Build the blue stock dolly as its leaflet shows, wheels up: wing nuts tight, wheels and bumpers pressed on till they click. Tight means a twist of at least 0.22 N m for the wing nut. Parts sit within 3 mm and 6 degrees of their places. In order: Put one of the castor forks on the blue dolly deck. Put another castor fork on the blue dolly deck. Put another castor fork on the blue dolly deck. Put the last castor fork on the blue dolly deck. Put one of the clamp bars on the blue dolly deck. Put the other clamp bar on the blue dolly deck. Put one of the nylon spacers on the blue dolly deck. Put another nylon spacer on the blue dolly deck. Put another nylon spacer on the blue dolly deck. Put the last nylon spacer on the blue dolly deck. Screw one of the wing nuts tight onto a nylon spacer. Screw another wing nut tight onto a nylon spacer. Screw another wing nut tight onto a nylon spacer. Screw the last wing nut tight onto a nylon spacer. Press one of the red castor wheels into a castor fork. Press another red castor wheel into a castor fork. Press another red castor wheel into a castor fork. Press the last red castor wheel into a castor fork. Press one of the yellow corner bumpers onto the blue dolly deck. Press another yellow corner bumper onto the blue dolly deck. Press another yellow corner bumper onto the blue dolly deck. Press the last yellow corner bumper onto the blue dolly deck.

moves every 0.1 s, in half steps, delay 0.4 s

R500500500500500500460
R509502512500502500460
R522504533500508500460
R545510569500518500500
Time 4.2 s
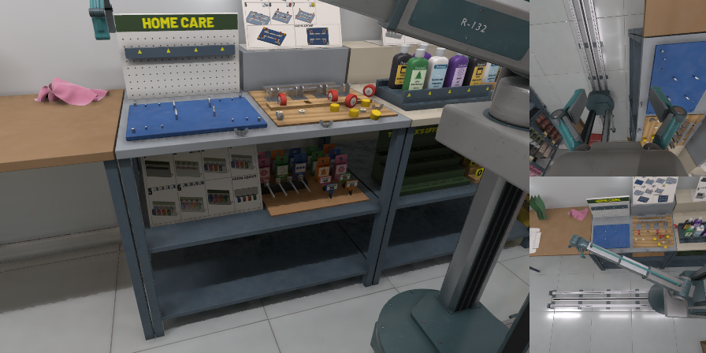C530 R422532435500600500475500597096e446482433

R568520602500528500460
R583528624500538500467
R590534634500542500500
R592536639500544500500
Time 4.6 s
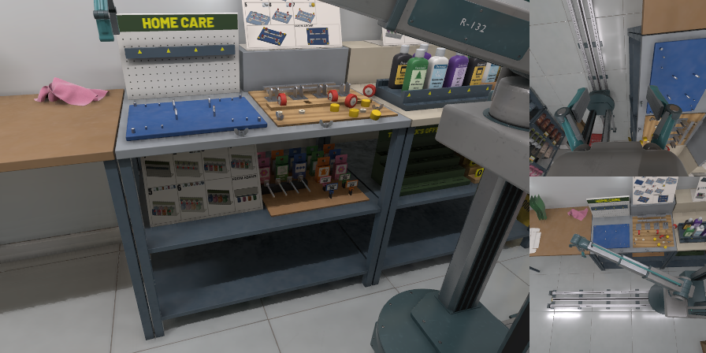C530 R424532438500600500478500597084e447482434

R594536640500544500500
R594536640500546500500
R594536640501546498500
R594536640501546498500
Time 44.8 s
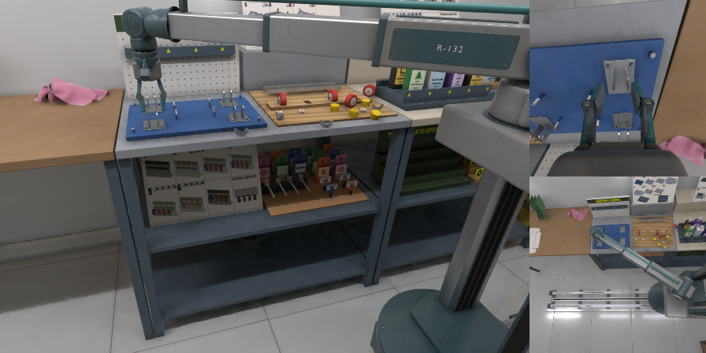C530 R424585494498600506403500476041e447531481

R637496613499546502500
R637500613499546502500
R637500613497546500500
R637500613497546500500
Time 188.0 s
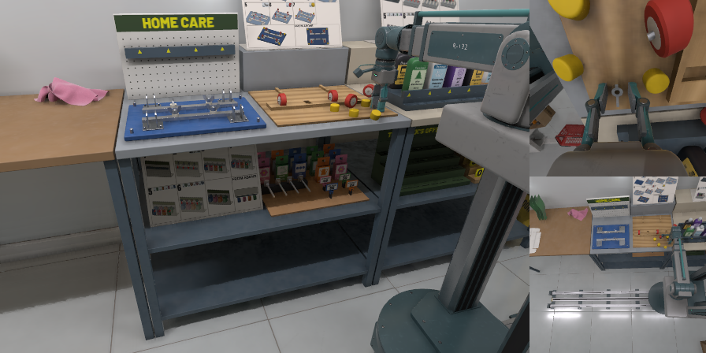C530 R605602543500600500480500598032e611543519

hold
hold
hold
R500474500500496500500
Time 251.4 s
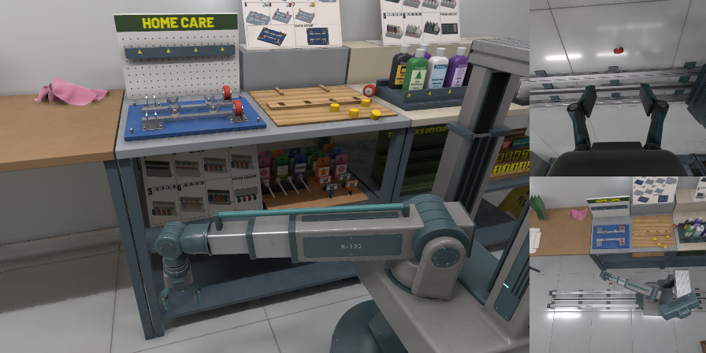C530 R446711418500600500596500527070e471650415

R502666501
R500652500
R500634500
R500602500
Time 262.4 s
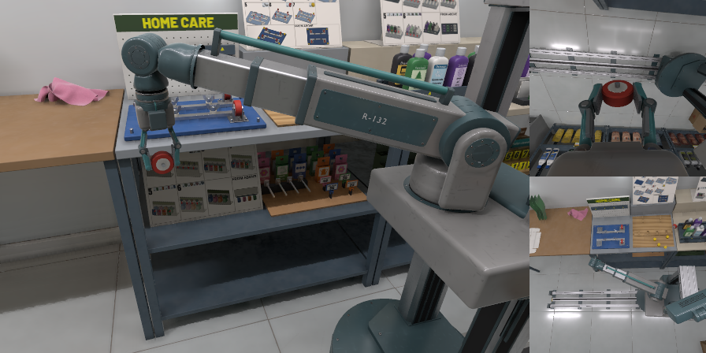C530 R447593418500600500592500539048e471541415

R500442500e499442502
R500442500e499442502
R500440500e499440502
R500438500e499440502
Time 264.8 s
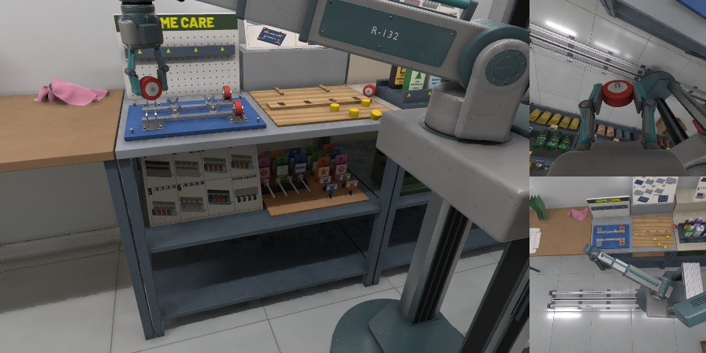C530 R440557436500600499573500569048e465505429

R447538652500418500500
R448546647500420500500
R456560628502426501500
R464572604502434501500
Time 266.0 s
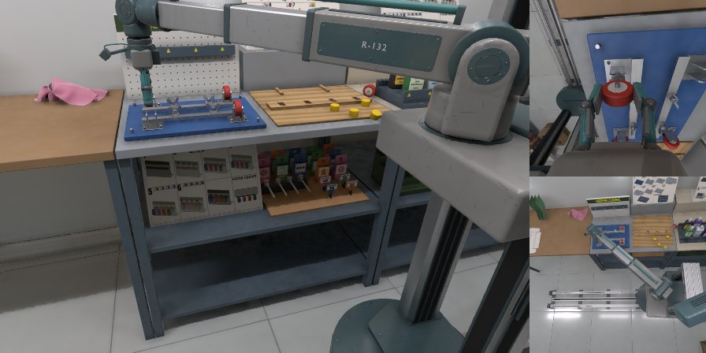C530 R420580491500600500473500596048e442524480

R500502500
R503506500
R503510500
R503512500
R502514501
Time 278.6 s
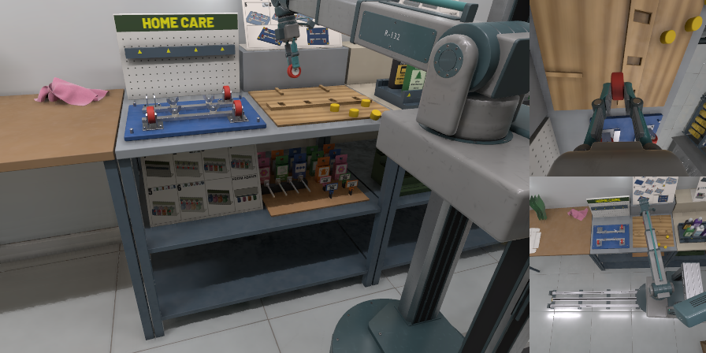C530 R528571570519597487544479413019e527518555

R332500452499444514500
R330500451499444514500
R332500449499444514500
R332500452500444513500
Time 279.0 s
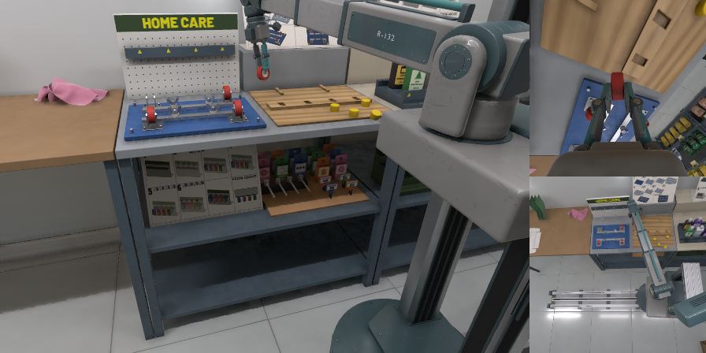C530 R499572562515598490571482432019e504518546

R332500452500446513500
R332500452501446511500
R332500452501444511500
R332500452503444510500
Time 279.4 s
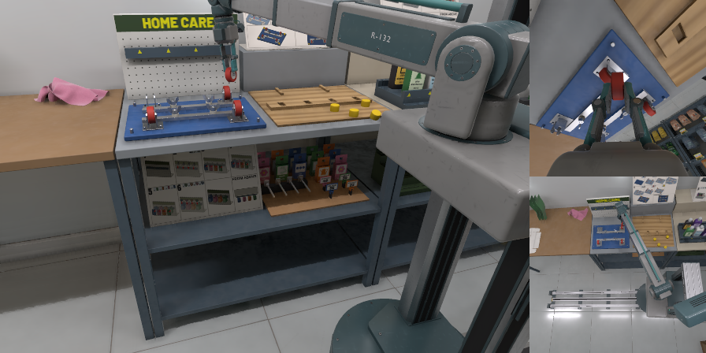C530 R471572553510599493590488458019e481517538

R335502451503444510500
R342506452503450510500
R357514459504456508500
R394524470502468507500
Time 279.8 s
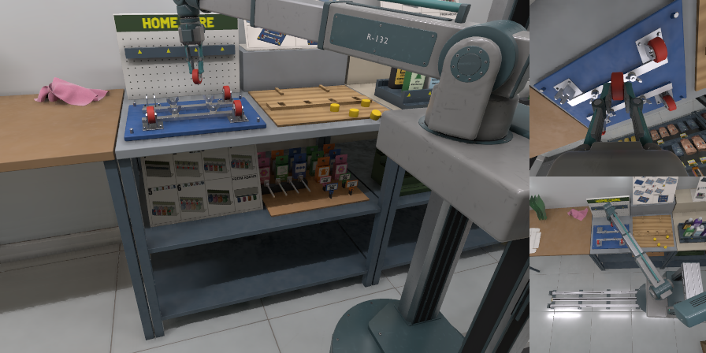C530 R443572545506600496599494489019e458517530

R434532481502480504500
R469528491
R488518496
R497510498
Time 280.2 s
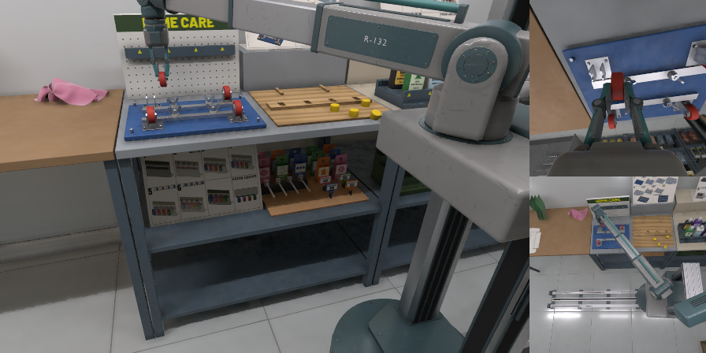C530 R417573537502600499598499519019e436518523

hold
R500502500
hold
hold
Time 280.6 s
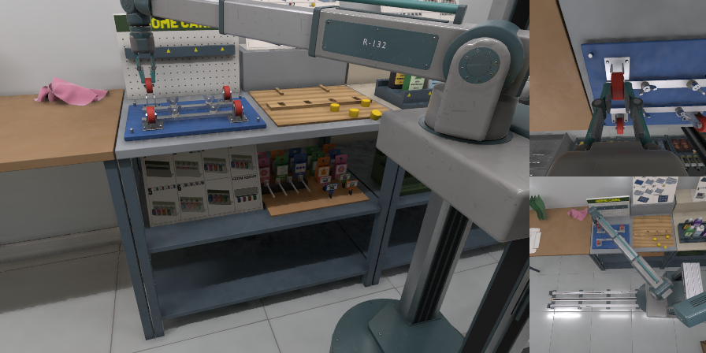C530 R408577535500600500596500527019e429522521

R502502501
R502506501
R500510503
R499514502
R500514500
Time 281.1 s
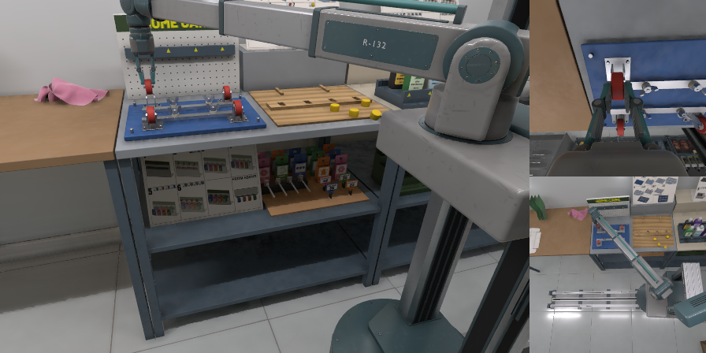C530 R408578535500600500596500527019e428522520

R500514500
R500514500
R500514500
R500514500
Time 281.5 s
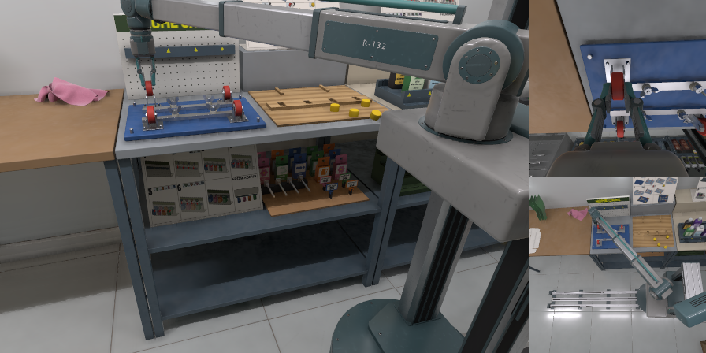C530 R408580535500600500596500527019e428524521

R500514500
R500514500
R500514500
R500514500
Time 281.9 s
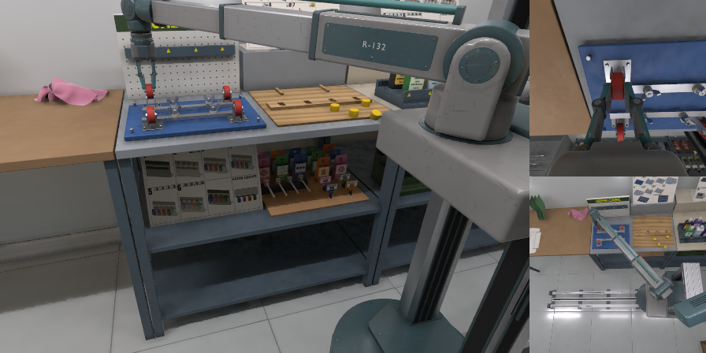C530 R408582535500600500596500527019e428526521

R500514500
R500514500
R500514500
R500514500
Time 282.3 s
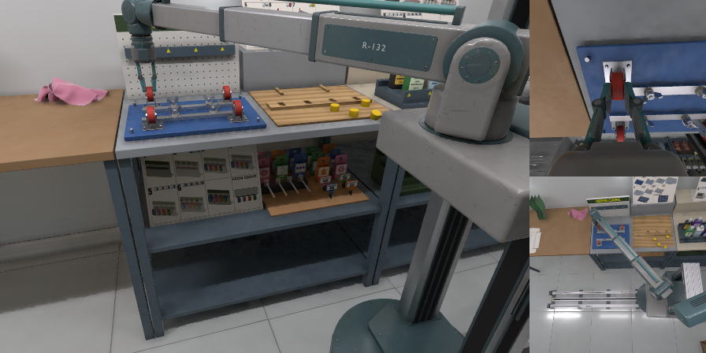C530 R408584535500600500596500527019e428528521

R501514498
R501514498
R501518498
R500500500
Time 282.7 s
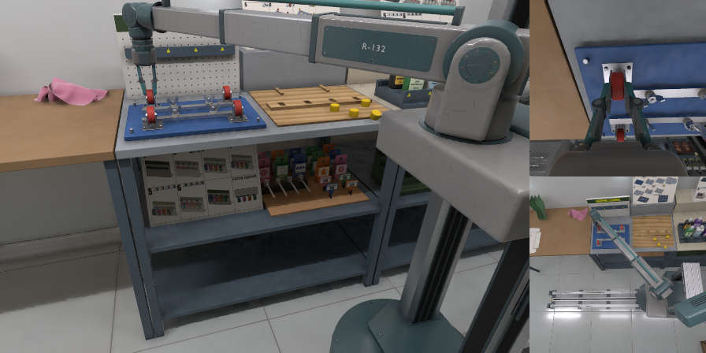C530 R408587535500600500596500527019e428530521

hold
hold
hold
hold
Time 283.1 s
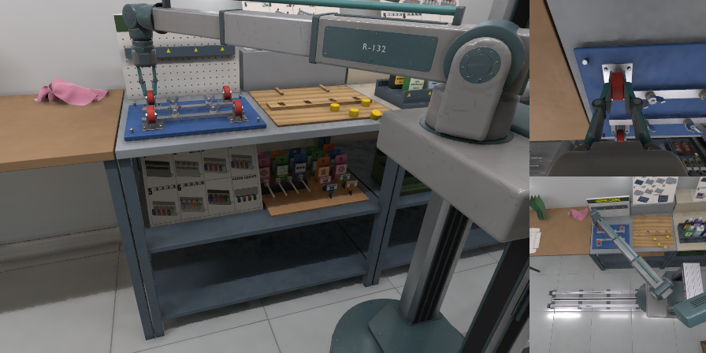C530 R408587535500600500596500527019e428531521

hold
R500500497
R500498497
hold
hold
hold
hold
R501500498500500500515
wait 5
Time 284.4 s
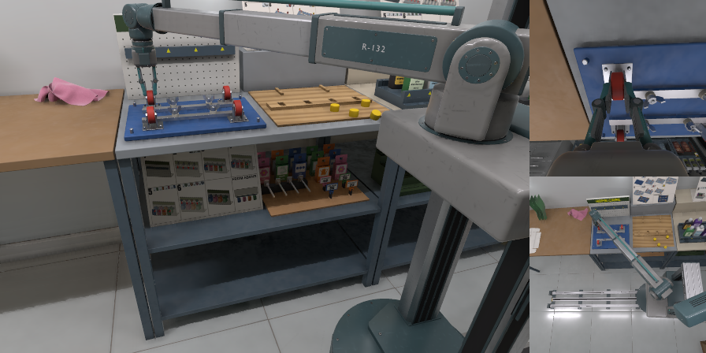C530 R408587535500600500596500527019e428531521

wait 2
R507474501
R523450500500500500514
R569438503
R617446503
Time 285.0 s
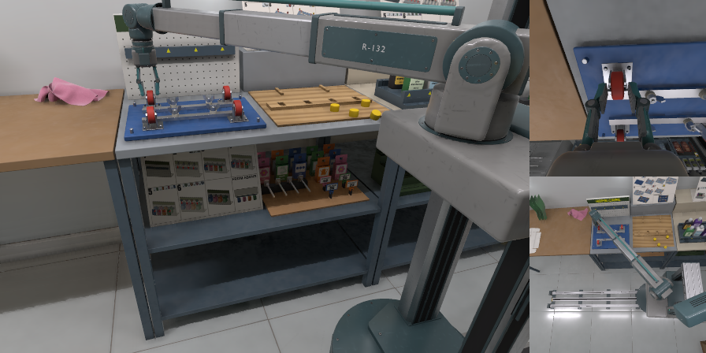C530 R408587535500600500596500527034e429531521

R656466506500502500500
R673482504
R677496504
R677500504
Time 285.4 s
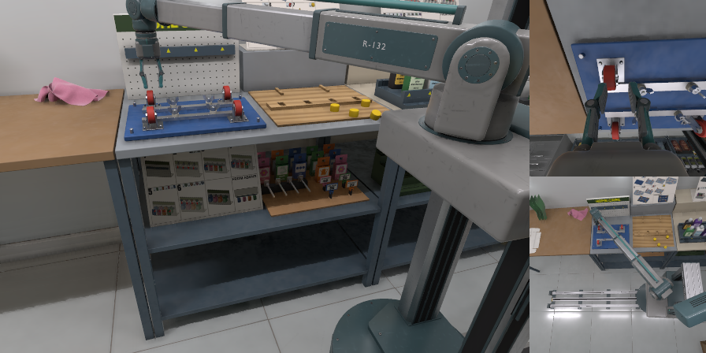C530 R414580535500600500596500527038e432525521

R679502506
R679502506
R679502506
R679502506
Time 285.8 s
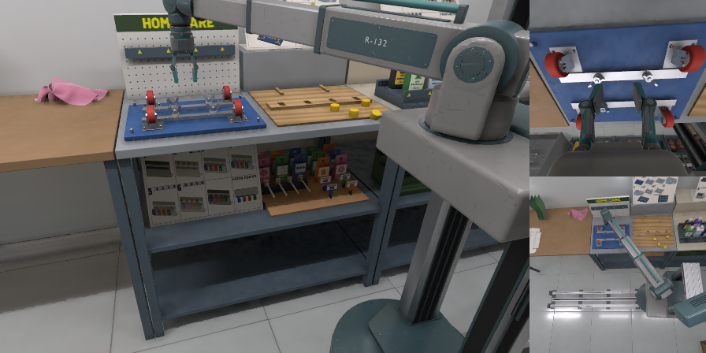C530 R442577536500600500596500526048e458522520

R679502506498502499500
R679502506
R679500506
R679500506
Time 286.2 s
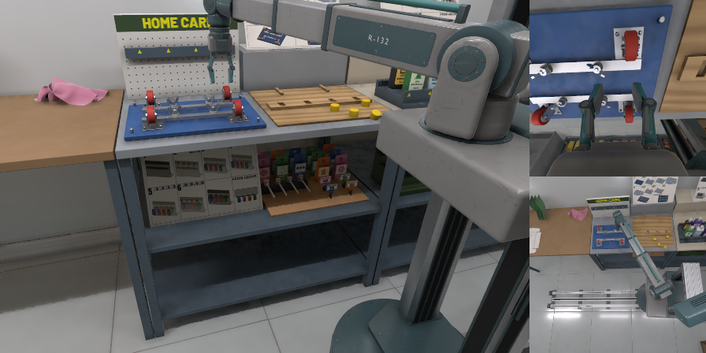C530 R472577538499600500596501526048e486522519

R679500506501502498500
R679502506
R679502506
R679502506
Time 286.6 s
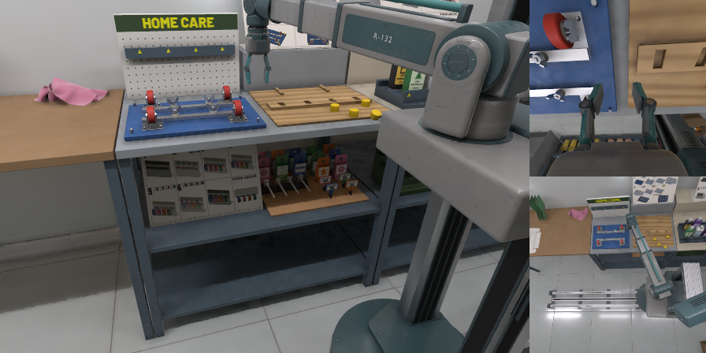C530 R502577539499600499597501526048e513523519

R677508504
R673518503
R653544503
R624566504
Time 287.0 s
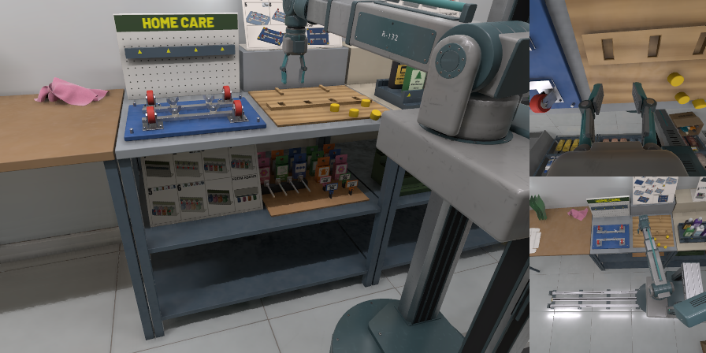C530 R532578540499600500597501525048e540523518

R579574503
R540568501
R514546501
R503526500
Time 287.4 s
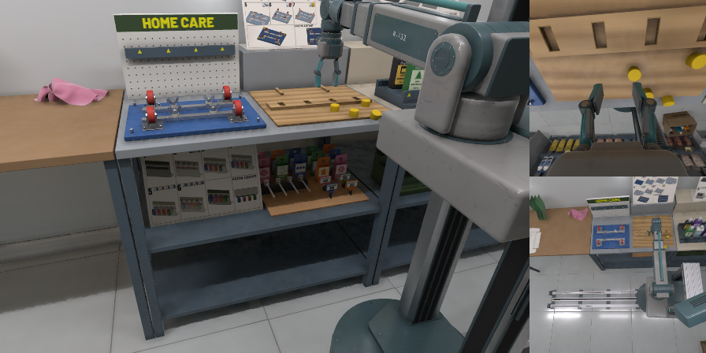C530 R560582541499600500597501525048e564525517

R500512500
hold
hold
hold
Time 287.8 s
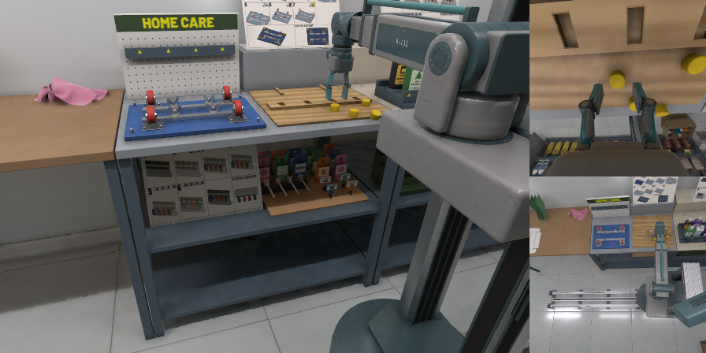C530 R567592541500600500597500525048e573534517

R499516502
R497530500
R497538500
R497536500
R500526500
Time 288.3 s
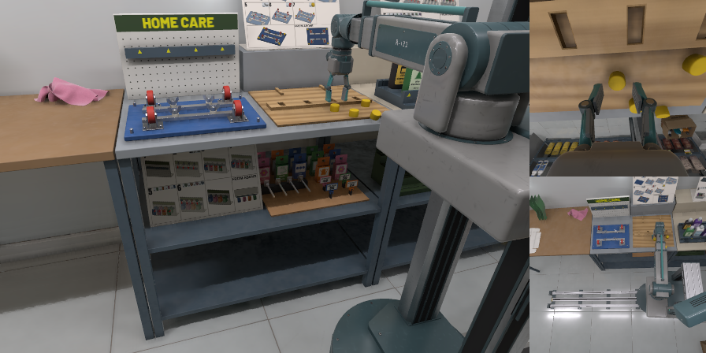C530 R567593541500600500597500525048e573536517

R500518500
hold
hold
hold
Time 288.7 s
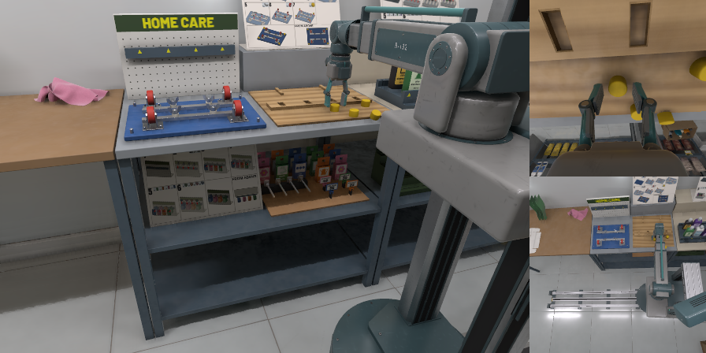C530 R567598541500600500597500525048e572540517

R500500500500500500460
R500500500500500500460
R500500500500500500460
hold
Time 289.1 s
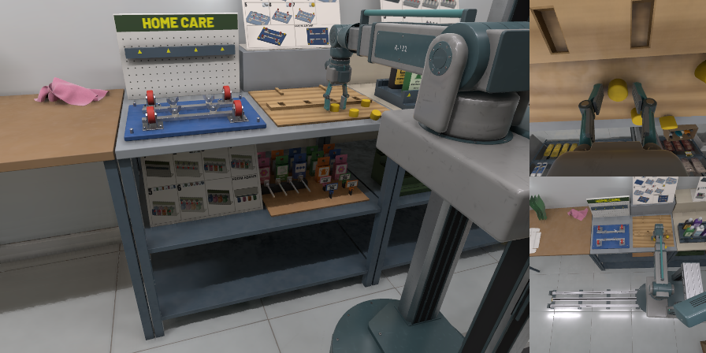C530 R567601541500600500597500525048e572542517

R500500500500500500460
R500500500500500500469
hold
hold
hold
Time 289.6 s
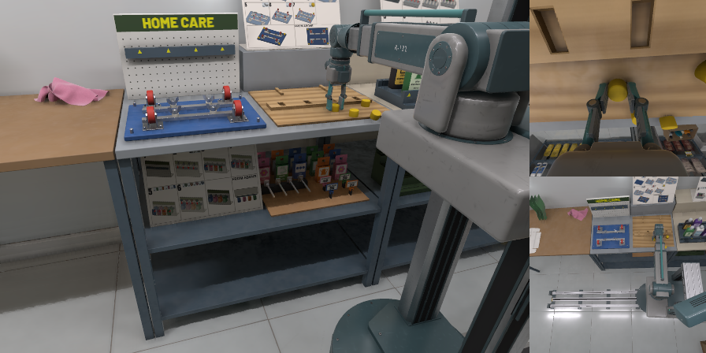C530 R567601541500600500597500525030e572542517

hold
R500476500500498500500
R494448498500492500500
R473414486500484500500
R445396470500478500500
R409410451500474500500
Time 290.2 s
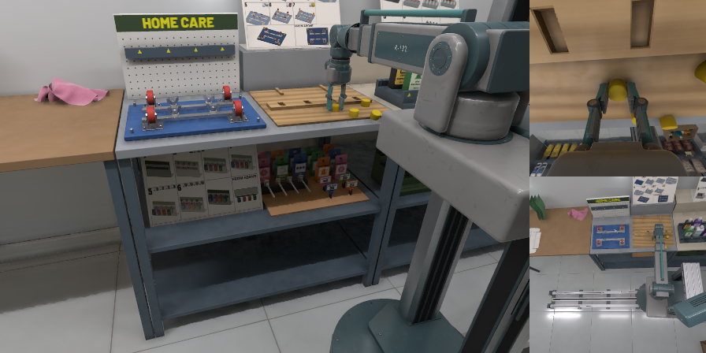C530 R567600541500600500597500525030e572542517

R379436433500470500500
R360468423500470500500
R352486419499468502500
R351496418499470502500
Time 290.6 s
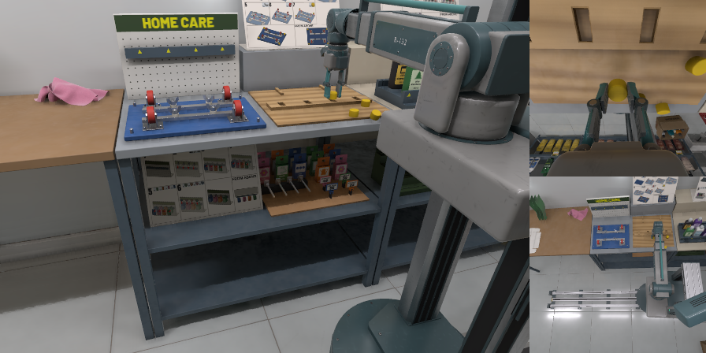C530 R561587538500600500594500533030e569532515

R351500418499470502500
R349502417499470502500
R351504418499468502500
R361510424499470502500
